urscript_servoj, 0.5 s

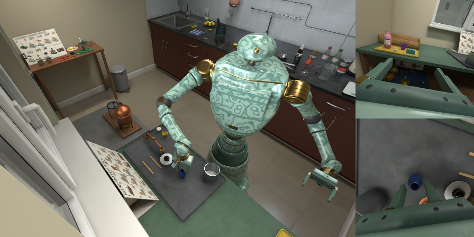R joints 65 35 -83 91 87 -90 -105, 491 -176 72, 10 2 -99, 16 -99 0, 45. L joints -33 28 31 80 -49 67 -142, 290 498 86, 95 -31 -7, -31 -95 -5, 110. Torso joints 358. Base. Camera 1023 107 1058, -63 -36 -69, -48 88 -2
servoj([1.1376, 0.6174, -1.4446, 1.5872, 1.5186, -1.5756, -1.8360]) # right
rq_move(150) # right
servoj([-0.5766, 0.4802, 0.5404, 1.4043, -0.8484, 1.1653, -2.4716]) # left
rq_move(0) # left
set_torso([0.358])
set_base([0.000, 0.000, 0.0000])

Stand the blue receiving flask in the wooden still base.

servoj([1.1300, 0.6159, -1.4457, 1.5831, 1.5070, -1.5658, -1.8392]) # right
rq_move(211) # right
set_base([0.000, 0.000, 0.0003])
